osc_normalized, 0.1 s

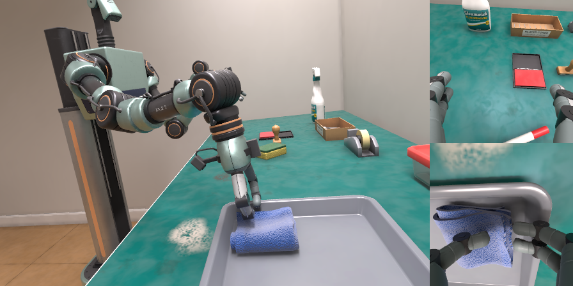R 605 -616 32, 18 -8 -98, 1 100 -9, 27, tips 0 -23 129, 12 21 130, -12 21 131. L 541 238 182, 74 0 -67, 0 -100 0, 126, tips 0 75 145, 12 -74 147, -12 -74 147. Camera 647 -1089 282, -19 96 -22, 98 16 -13

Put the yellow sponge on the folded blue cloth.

[0.002, 0.014, 0.015, 0.013, 0.009, 0.000, 0.57, 0.000, 0.000, 0.000, 0.000, 0.000, 0.000, 0.000, 0.000, 0.000, 0.000, 0.000, 0.000, 0.000, 0.000, 0.000, -1.00, 0.000, 0.000, 0.000, 0.000, 0.000, 0.000, 0.000, 0.000, 0.000]
